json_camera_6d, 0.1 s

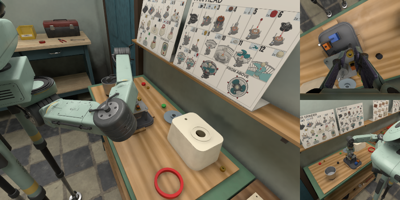R -133 0 813, -4 81 58, -7 -58 81, 25. Base. Camera 615, 3 -81 -58
{"arm": {"position": [-0.133, 0.000, 0.813], "rotation": [-0.997, 0.007, -0.076, -0.066, -0.581, 0.811], "gripper": 0.025}, "base": [0.000, 0.000, 0.000]}

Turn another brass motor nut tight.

{"arm": {"position": [-0.133, 0.000, 0.813], "rotation": [-0.821, 0.305, -0.483, -0.570, -0.491, 0.658], "gripper": 0.025}, "base": [0.000, 0.000, 0.000]}
